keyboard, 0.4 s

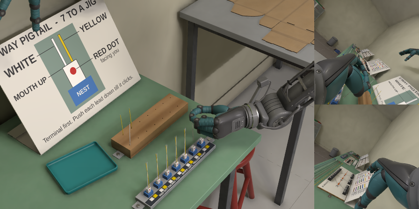R -309 536 898, -27 91 -31, -61 -41 -68, 96, tips 15 -12 123, 21 106 124, 4 106 125, -13 107 122. L 72 803 917, -93 7 36, 37 13 92, 0, tips 18 -40 106, 20 -50 108, 6 -44 64, -10 -42 56. Base. Camera 941, -1 64 77, 100 1 0

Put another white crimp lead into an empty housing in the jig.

L> d3 f6 s9
